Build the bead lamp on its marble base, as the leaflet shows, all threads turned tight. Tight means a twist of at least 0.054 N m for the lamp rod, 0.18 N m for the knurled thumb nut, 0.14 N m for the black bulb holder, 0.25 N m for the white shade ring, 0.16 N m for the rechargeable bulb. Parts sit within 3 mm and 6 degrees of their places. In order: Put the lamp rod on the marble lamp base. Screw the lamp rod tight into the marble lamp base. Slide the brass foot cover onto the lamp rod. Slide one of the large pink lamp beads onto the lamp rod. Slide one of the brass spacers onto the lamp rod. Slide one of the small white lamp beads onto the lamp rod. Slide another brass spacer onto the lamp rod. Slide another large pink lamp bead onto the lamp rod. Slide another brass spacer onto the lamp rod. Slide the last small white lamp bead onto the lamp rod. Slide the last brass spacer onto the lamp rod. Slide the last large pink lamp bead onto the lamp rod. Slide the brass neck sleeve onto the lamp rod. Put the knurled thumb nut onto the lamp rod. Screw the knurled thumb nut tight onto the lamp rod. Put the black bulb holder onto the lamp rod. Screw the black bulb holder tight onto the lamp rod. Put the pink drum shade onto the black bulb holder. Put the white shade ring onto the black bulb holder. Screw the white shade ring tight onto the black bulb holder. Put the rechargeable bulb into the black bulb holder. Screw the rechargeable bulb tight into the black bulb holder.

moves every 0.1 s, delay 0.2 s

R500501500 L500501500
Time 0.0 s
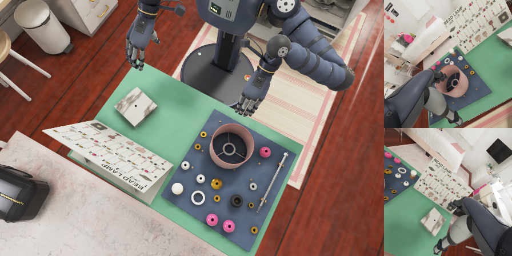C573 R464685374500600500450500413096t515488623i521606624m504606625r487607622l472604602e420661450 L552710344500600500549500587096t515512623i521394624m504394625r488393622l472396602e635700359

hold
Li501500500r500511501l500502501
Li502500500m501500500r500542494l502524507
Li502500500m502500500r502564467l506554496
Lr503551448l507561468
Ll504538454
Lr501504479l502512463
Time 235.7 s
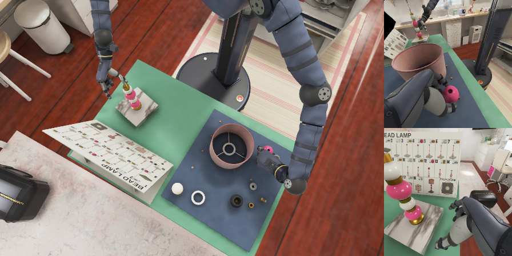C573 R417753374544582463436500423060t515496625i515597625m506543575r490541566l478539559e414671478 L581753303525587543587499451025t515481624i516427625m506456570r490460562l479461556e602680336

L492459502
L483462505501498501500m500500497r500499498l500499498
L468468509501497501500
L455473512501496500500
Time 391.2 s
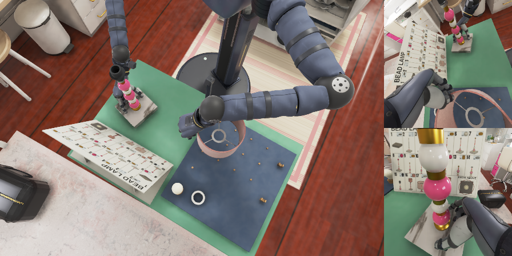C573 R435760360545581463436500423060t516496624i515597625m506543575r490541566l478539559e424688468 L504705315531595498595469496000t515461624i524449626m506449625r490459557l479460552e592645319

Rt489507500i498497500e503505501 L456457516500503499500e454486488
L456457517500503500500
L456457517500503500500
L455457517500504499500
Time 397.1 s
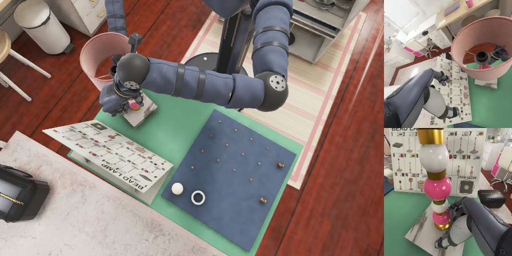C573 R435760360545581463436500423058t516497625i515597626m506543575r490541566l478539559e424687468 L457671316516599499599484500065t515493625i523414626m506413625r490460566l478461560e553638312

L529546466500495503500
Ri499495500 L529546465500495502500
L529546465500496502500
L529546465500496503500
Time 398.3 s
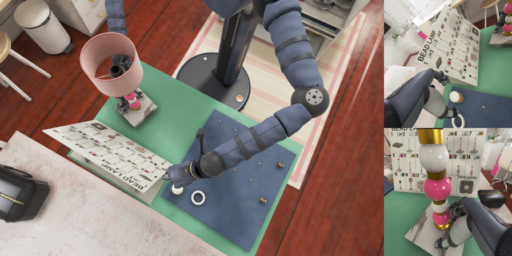C573 R435760360545581463436500423059t516497625i515597625m506543575r490541566l478539559e424687468 L495725275505600501598495518065t515493625i523414626m506413625r490460566l478461560e580653316

L526542470500496502500
L522538474500497502500
L512532484
Ri499494502 L504526493
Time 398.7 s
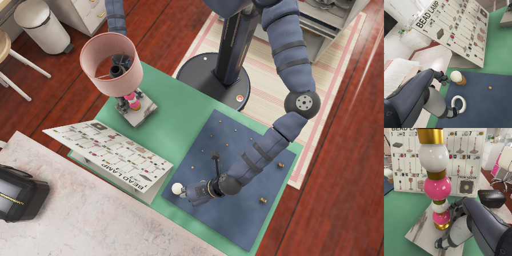C573 R435760360545581463436500423058t516497625i515598625m506543575r490541566l478539559e424687468 L507743261501600501597499525065t515493625i523414626m506413625r490460566l478461560e578662317

L500515498
L499507499
Ri498495501
hold
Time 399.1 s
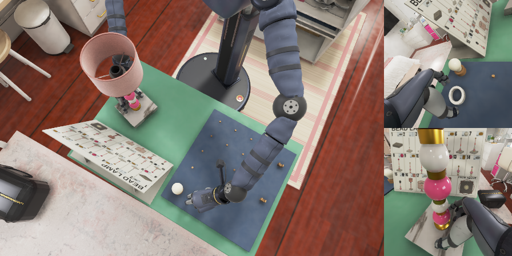C573 R435760360545581463436500423058t516497624i515597626m506543575r490541566l478539559e424688469 L511753257500600501597500526065t515493625i523414626m506413625r490460566l478461560e573670318

Ri498495500
Rt490512501
L498504498
L497510497
L495517497
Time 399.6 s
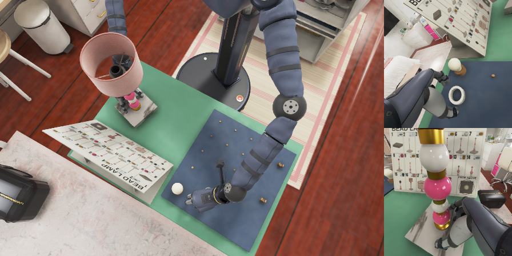C573 R435760360545581463436500423058t516497625i515597626m506543575r490541566l478539559e424688468 L511753257500600500597500526065t515493625i523414626m506413625r490460566l478461560e573670318

Rt490511500 L494521497
Ri499495500 L494522497
L496520497
Rt490510500 L498517498
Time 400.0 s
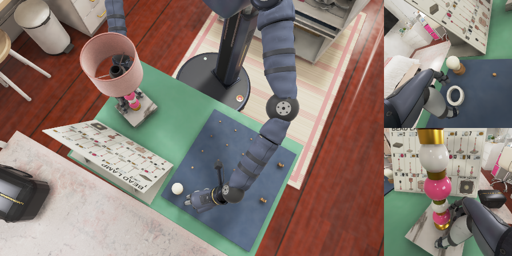C573 R435760360545581463436500423058t516498625i515597626m506543575r490541566l478539559e424687468 L509758256500600501597500526065t515493625i523414626m506413625r490460566l478461560e568674319

L499511499
hold
Rt489509500
hold
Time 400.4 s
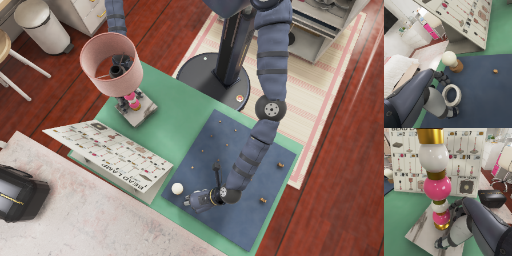C573 R435760360545581463436500423058t516497625i515597625m506543575r490541566l478539559e424687468 L508764256500600501597500526065t515493625i523414626m506413625r490460566l478461560e562679321

Ri498495501
hold
Rt489508499 Lt500498499i500503499m500504500
Lt500497499m500505500
Ri499495501 Lt500496500i500504500m500505500
Lt500495500i500506500m500505500
Rt490508500 Lt500495500m500505500
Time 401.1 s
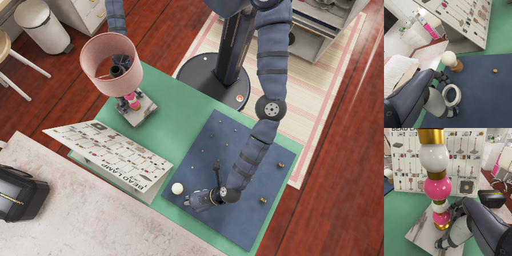C573 R435760360545581463436500423059t516497624i515597625m506543575r490541566l478539559e424688468 L509764256500600500597500526060t515491624i523416625m506416625r490460566l478461560e562678321

Rt490509500 Lt500496500i500505500m500505500
Rt490509501 Lt500501500i500500501m500505500
Rt490510501i499496501 Lt500493500i500503500m500502500r500500499
Lt501485498i500506499m500505498r500500497l501499498
Rt490510500 Lt501477497i499510499m500508498
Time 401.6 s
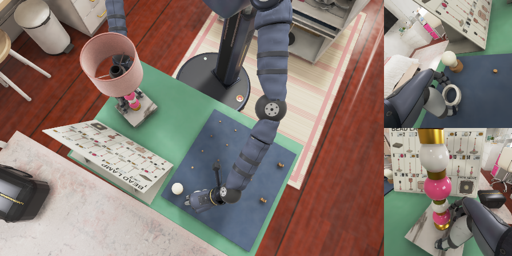C573 R435760360545581463436500423059t516497624i515597625m506543575r490541566l478539559e424688469 L509764256500600500597500526052t515488624i524421625m506422625r490460566l478461560e562678321

Rt490510500 L499501498t501479497i499509499r500500497l501499497
L499491498t501479497i499511499m500511498r500500497
L499479498i499512498m500512497r500500497l500500498e520477493
L499468499r500500497l500500498
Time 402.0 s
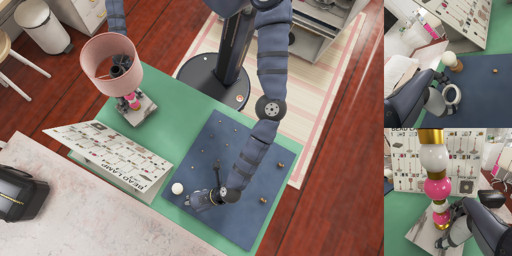C573 R435760360545581463436500423058t516497625i515597626m506543575r490541566l478539559e424688468 L509764256500600500597500526049t515485624i524422626m506422625r490460563l479460557e562678321

L499461500500500500500
L499457500t501479496r500499497l500499498
L498457500
L495458504501498500500i499510498r500499498l500499498
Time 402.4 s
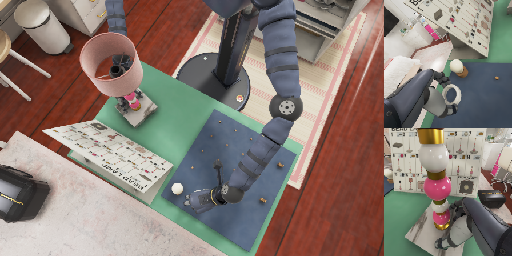C573 R435760360545581463436500423058t516497625i515597626m506543575r490541566l478539559e424687468 L509750256500600500597500526048t515486625i524423625m506422625r490460560l479460555e572668317

L490459510501495500500
Ri499497500 L483459519500491500500r500499498l500499498
Rt490510500 L477459529500488500500
L473459535501485500500
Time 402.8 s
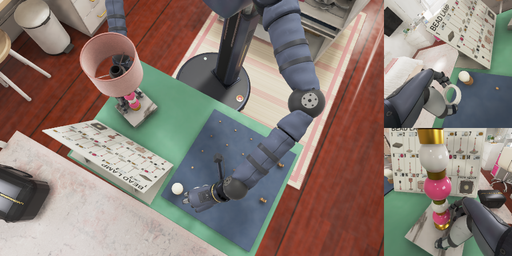C573 R435760360545581463436500423058t516497625i515597626m506543575r490541566l478539559e424687468 L507731259500600500596500529048t515486624i524423625m506423625r490459558l478459552e581657317

L471461538501484500500m500510498r499498499
Rt490510500 L470462538501484500500
L470462537501484500500e492490496
Ri498496500 L469461537501483500500
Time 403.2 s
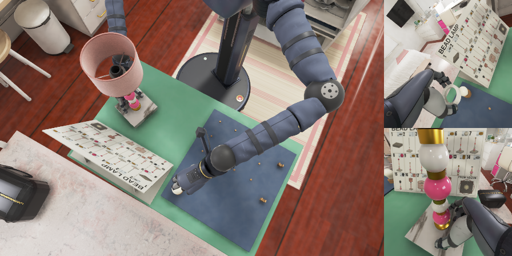C573 R435760360545581463436500423058t516498625i515598625m506543575r490541566l478539559e424687468 L497713273500600499588501548048t515486624i524423625m506422625r490458556l478458551e588649318

L470461538501483500500
Rt490511500 L470462538501484499500
L470462538501484499500
Re504507502 L470462538501484499500e457487491
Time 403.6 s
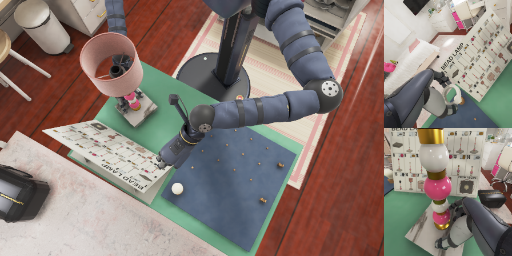C573 R435760360545581463436500423058t516497624i515598625m506543575r490541566l478539559e424687468 L485695290499600500574501568048t515486624i524423625m506422625r490457556l478458551e583645316

Ri499495501 L470462538501484500500
L469462538500484499500
Rt490511501 L469462538501484499500
L469462539501484499500e439475506
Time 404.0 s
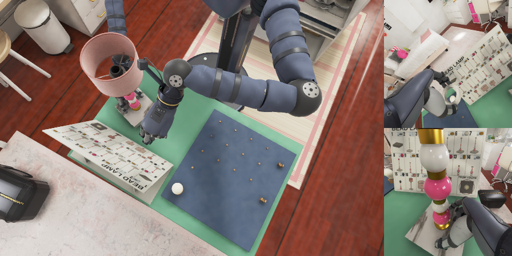C573 R435760360545581463436500423058t516498624i515598625m506543575r490541566l478539559e424687468 L472675309499600500553501585048t515486624i524423625m506422625r490457556l478458551e560639312

Rt490512501 L469464540501483499500e441461513
L467470543501481499500e442448522
Rt490511500 L465476545501479499500e443441533
Ri499495502 L463485548500477499500e443445543
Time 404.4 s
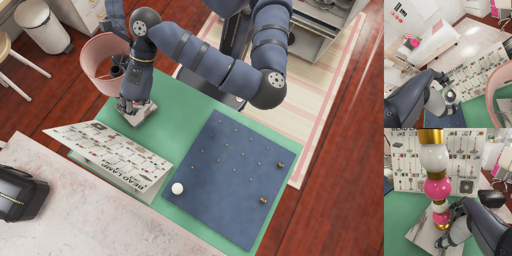C573 R435760360545581463436500423058t516497625i515597625m506543575r490541566l478539559e424687468 L461660324499600500534500594048t515486624i524423625m506422625r490457556l478458551e541630315

Ri498495502 L462494548500474500500e443453552
Rt490510500 L465506545500470500500e445465557
L469516539500465500500e449478559
Rt489509500i498496500 L479528524500462500500e459489552
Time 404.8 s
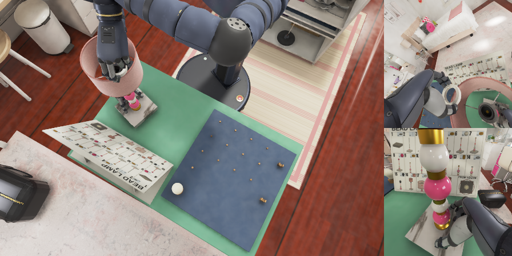C573 R435760360545581463436500423057t516498625i515597626m506543575r490541566l478539559e424687468 L444653347500600500494500600048t515486624i524423625m506422625r490457556l478458551e511604338

Rt490508500 L489536510500461501500e469501538
L496539501501462501500
Ri498496499 L499538498501465500500e479534503
Rt490507499 L499531497501472500500e485533497
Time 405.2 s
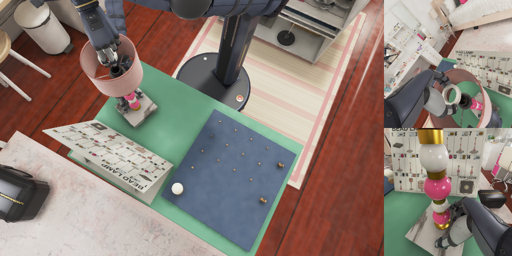C573 R435760360545581463436500423058t516498625i515597626m506543575r490541566l478539559e424687468 L437662357500600499447501585048t515486624i524423625m506422625r490457556l478458551e498603354

Rt489507499i499496499 L498522498500481500500
Ri499496500 L499512499500490500500
hold
Ri499496501
